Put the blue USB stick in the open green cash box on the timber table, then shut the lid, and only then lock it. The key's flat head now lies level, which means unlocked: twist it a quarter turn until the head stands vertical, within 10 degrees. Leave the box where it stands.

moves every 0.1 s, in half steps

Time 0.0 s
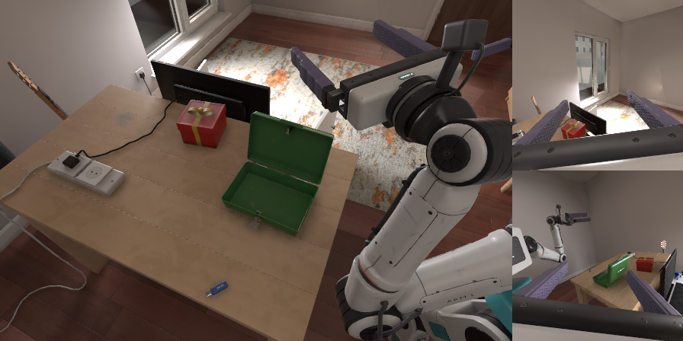C551 R647601410407507464467529590128e743642384 L530559357469507595594487531128e541627278

L500500500500500500494
L483504499499496498500
L453508497496492493483
L425518498492486488500
L407528500490480485490
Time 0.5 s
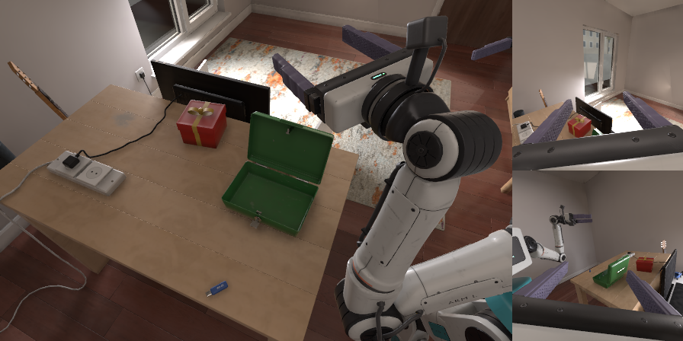C551 R647601410407507464467528590128e743642384 L518562357463513592590483539102e540626277

L401538501489474483500
L400548502488472481491
L406558501487472480500
L413564498487472480490
L422568497488472481500
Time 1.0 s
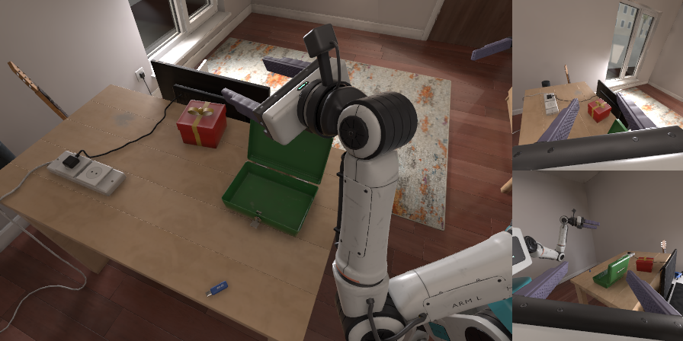C551 R647601410407507464467528590128e743642384 L492577357445532577573474563082e539623274

L430572495488470481492
L439578489487470480500
L447580484487472480491
L457582480488472481500
L463584476487472480491
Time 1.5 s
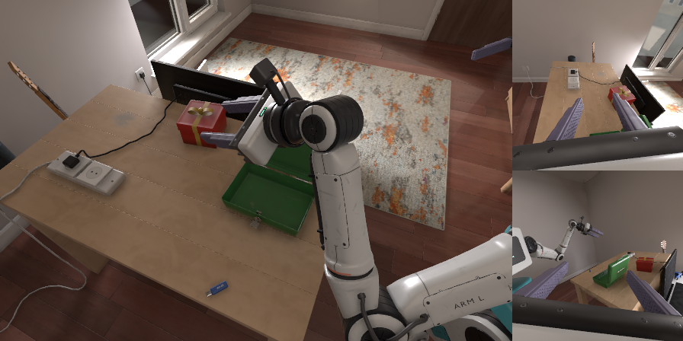C551 R647601410407507464467528590128e743642384 L478597354435549558551471581065e540623272

L469586470487472480500
L474586467487472480492
L481586462487472480500
L486584459487472480496
L491586456487472480500
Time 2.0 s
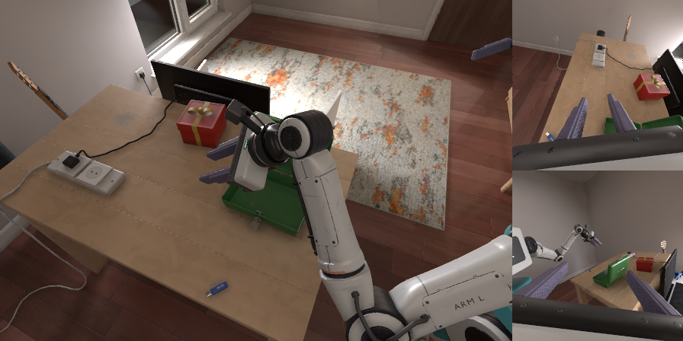C551 R647601410407507464467528590128e743642384 L471623343435569531519475595044e541624271

L493586452487472480500e504496483
L497586447487472480500e501486471
L502586444487472480500e500480467
L506586442487472480500e501478468
L508586438489474479500e503484475
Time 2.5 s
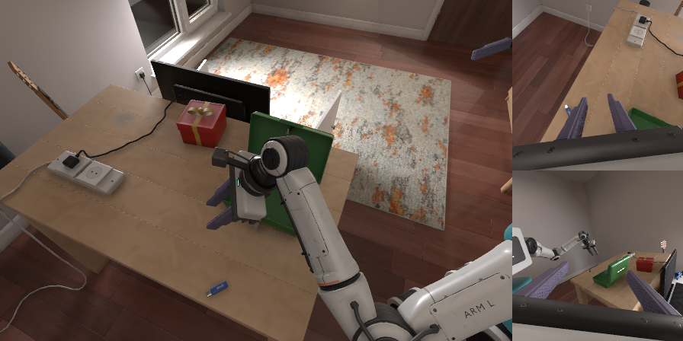C551 R647601410407507464467528590128e743641384 L471647328444583506489485598044e541621264

L512588433489474479500e508498479
L514588432487474480500e506496480
L514584432488476481500e508500483
L512580433490478485500
L510570444494486490500
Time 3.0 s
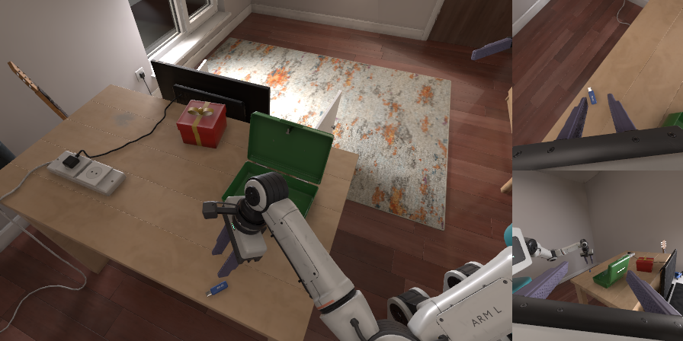C551 R647601410407507464467528590128e743641384 L474670310460591487466499594044e544622259

L503554460497494495500
L499532477
L499512491
hold
hold
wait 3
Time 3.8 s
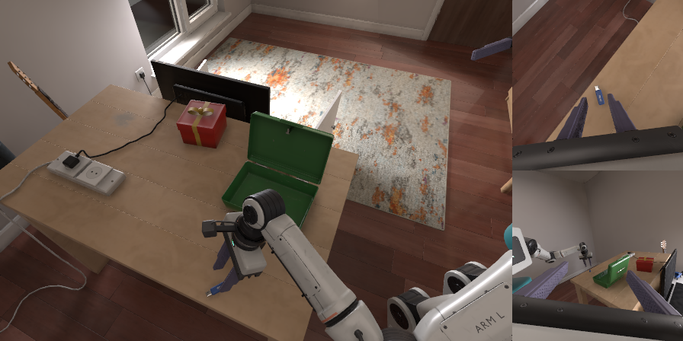C551 R647601410407507464467528590128e743641384 L475676305461591485464500593044e547625257

L499500503
hold
hold
L499504498500500500496
L494520499
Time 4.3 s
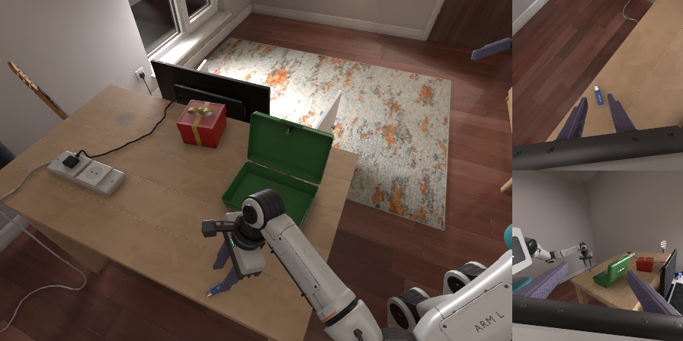C551 R647601410407507464467528590128e743641384 L474677305461591485464500593044e547625257

L490538499500500500495
L487546499
L487548499
L490544499
L493538500501502502497
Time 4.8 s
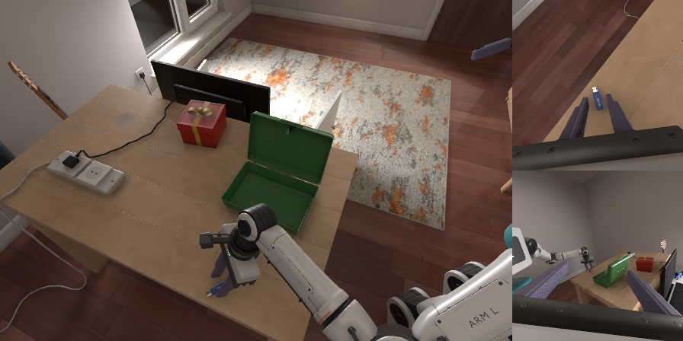C551 R647601410407507464467528590128e743641384 L471689305461591485464500593036e547627259

L494528499
L496518498500500500500
L497508499
hold
L500500500
L500500500500500500497
hold
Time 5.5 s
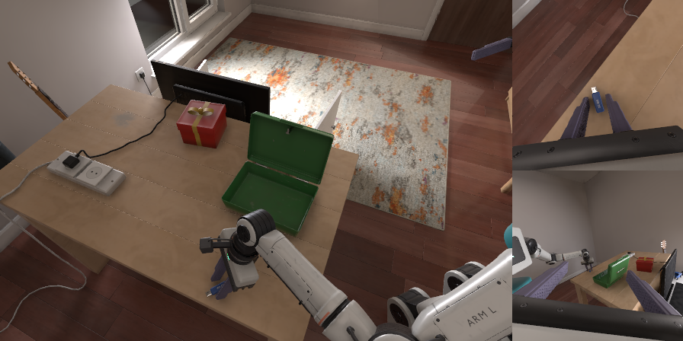C551 R647601410407507464467528590128e743641384 L470692305461591485465500594036e548628260

hold
L500500500500500500479
hold
L500502500
hold
L500502500500500500496
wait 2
L503484505
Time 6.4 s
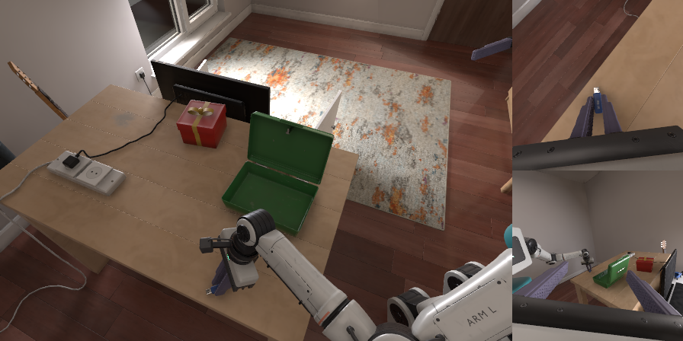C551 R647601410407507464467528590128e743641384 L470692305461591485465500594017e548628260

L509466514500502500500
L518448536500512500500
L530440562500524500500
L537444581500532500500
L541454587500536500500
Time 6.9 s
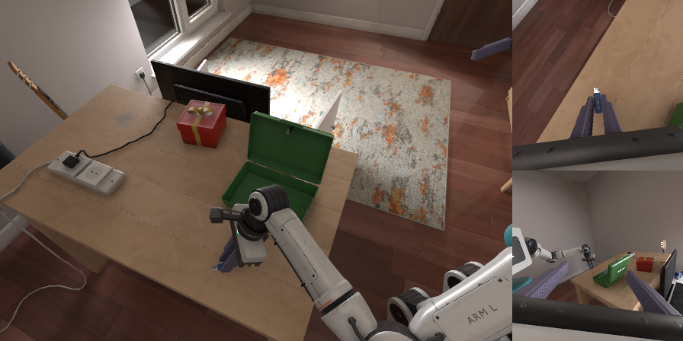C551 R647601410407507464467528590128e743641384 L477679318459591492480500598017e545624260

L541464587500538500500
L540472589502538499500
L538478590502538499500
L538482590501538497500
L538488590502538499500
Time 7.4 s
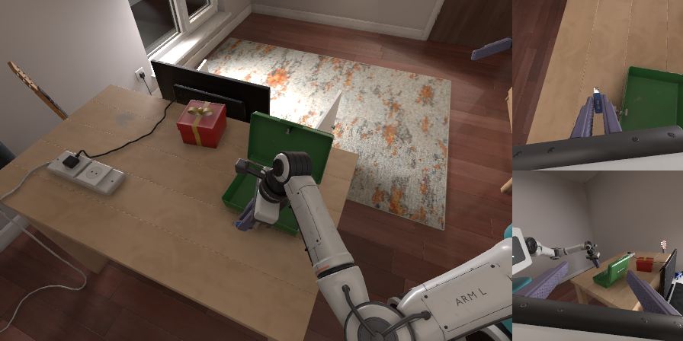C551 R647601410407507464467528590128e743641384 L488672342459591506516501599017e539619267

L536498591502538499500e492512540
L536512593502538499500e500526548
L533526593502538499500e504530552
L526548585503536501500
L519566571503532501500
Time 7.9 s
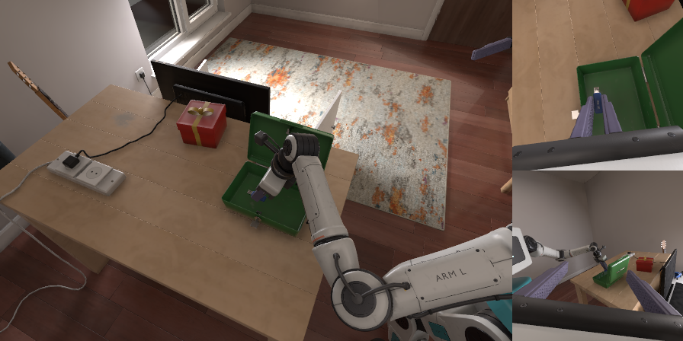C551 R647601410407507464467528590128e743641384 L497677366464591520549500587017e539625281

L508568547501522502500
L501560523
L498542508502502499500
L497526502
L498512501
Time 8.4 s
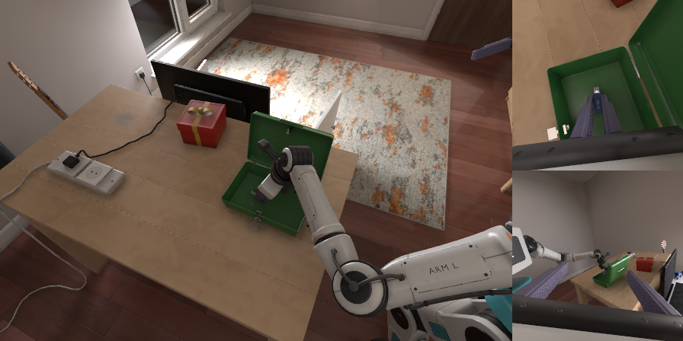C551 R647601410407507464467529590128e743641384 L497690374466591524558500581017e542631285

L500506500500500500515
hold
hold
hold
hold
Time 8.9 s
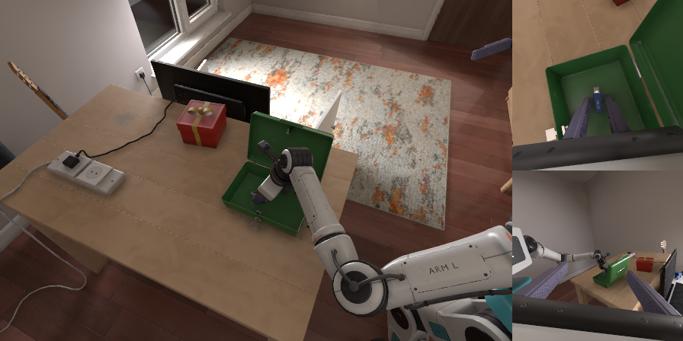C551 R647601410407507464467528590128e743641384 L497691374466591525558500581032e542631285

hold
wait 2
L502480499
L504454500500500500505
L508426502
L512406504500498500509
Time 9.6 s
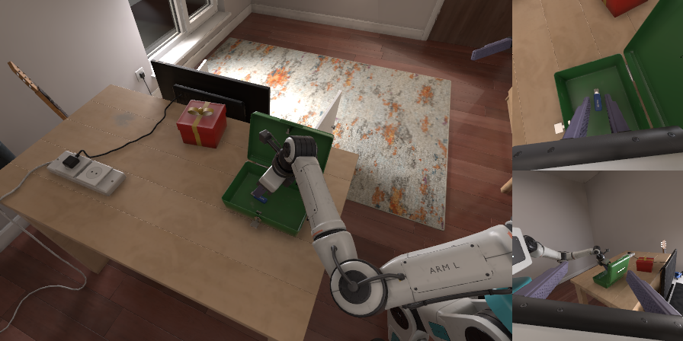C551 R647601410407507464467528590128e743641384 L499679374466591525558500582040e540628285

L519398507502496496500
L525396510506494494503e487482517
L533400515508492490500
L539402520508492490504
L546406523508492490500
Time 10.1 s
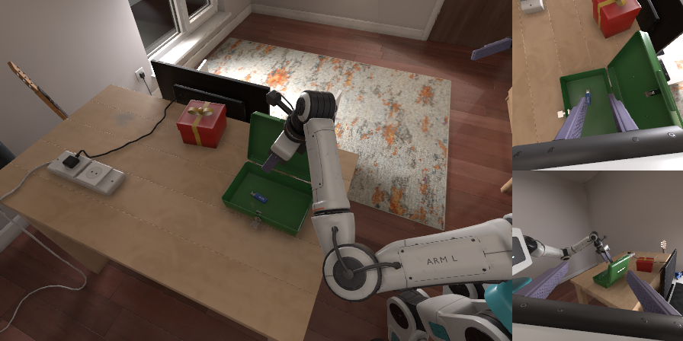C551 R647601410407507464467528590128e743642385 L507651378470591528552491585048e537622290

L552410526510490489500e488468536
L559418533510490489500e483454532
L567428538508492490500e483450537
L577446546506494494500e490454547
L577470551504496495500e497464552
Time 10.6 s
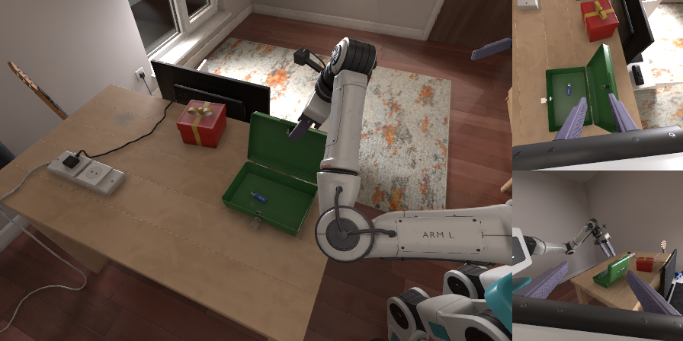C551 R647601410407507464467529590128e743642384 L524633387474591532544481588048e533611301

L564510552e500478538
L540544548e506498527
L514558536
L496558527
L486552519
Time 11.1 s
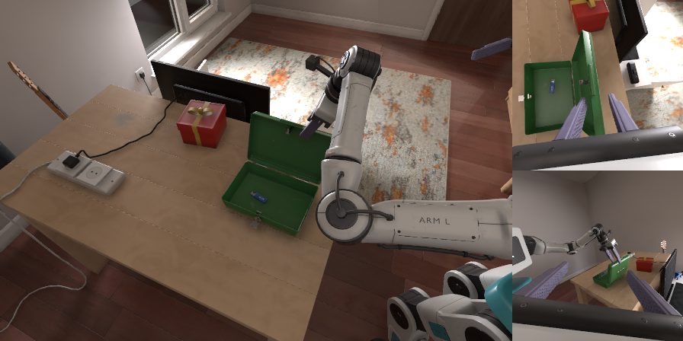C551 R647601410407507464467528590128e743642384 L532644398476591533544480588048e535611308

L488544515
L491534513
L492524510
L496514505
hold
